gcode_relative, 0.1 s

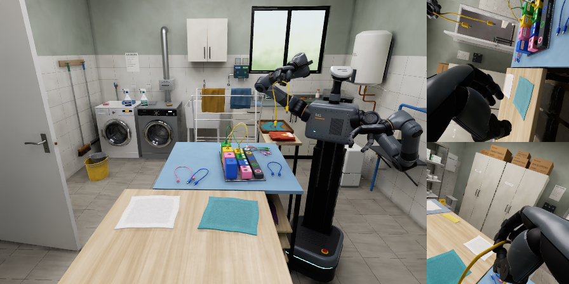R 499 -203 571, 50 4 -87, 73 -56 39, 0, tips 15 41 106, 24 46 107, 6 45 64, -14 42 56. L 534 204 320, 63 -20 -75, -1 97 -26, 36, tips 17 -20 123, 26 -73 125, 6 -73 124, -15 -73 121. Base. Camera 1804 270 736, -77 -54 -34, -57 82 0

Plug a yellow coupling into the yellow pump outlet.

T1 G91 G1 X0.5 Y2.3 Z-0.3 A-0.1 B0.1 C0.1 S0.0
T2 G91 G1 X0.0 Y0.0 Z0.0 A0.0 B0.0 C0.0 S36.0
